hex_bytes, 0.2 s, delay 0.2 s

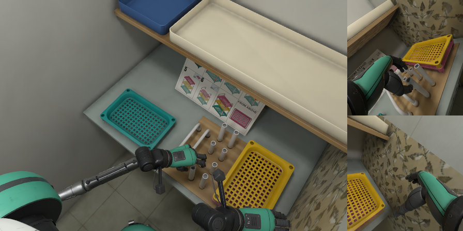R 241 772 115, 34 94 9, 94 -33 -11, 96, tips 15 -12 123, 21 106 124, 4 106 125, -13 107 122, -28 104 102. L 72 932 320, 34 94 8, -91 35 -22, 48, tips 15 -15 124, 24 -78 125, 6 -78 125, -10 -40 66, -21 -39 60. Camera 1094, 0 87 50, 100 0 0

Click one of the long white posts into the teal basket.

8027FD7FF8008008000008008008008008008008008008008008008008008008007FD84C889800800800A2A8017E480180081980080D81A800800800800800800800
